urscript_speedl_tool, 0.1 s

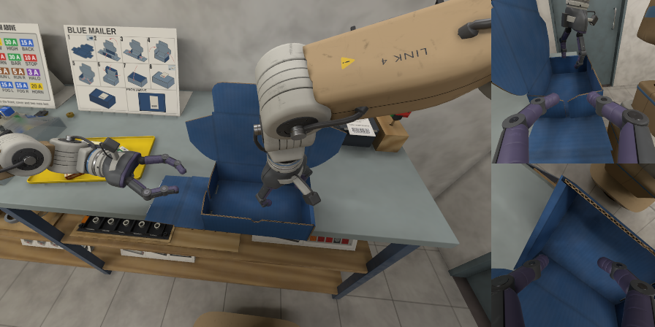R 88 408 285, 14 97 20, -87 21 -44, 65, tips 0 -41 146, 0 41 147. L -157 380 302, 97 21 -11, -12 3 -99, 36, tips 0 26 146, 0 -26 147. Base. Head 6 47. Camera 1344, 0 73 68, 100 0 0

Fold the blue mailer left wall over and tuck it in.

speedl(in_tool([0.019, 0.063, 0.039, -0.29, 0.08, 0.64]), a=5) # right
rq_move(123) # right
set_thumb([0.000, 0.000, 0.000]) # right
set_index([0.000, 0.000, 0.000]) # right
speedl(in_tool([-0.102, 0.090, -0.069, -0.14, -0.32, 1.08]), a=5) # left
rq_move(182) # left
set_thumb([0.000, 0.000, 0.000]) # left
set_index([0.000, 0.000, 0.000]) # left
set_base([0.000, 0.000, 0.00])
set_head([0.00, 0.00])
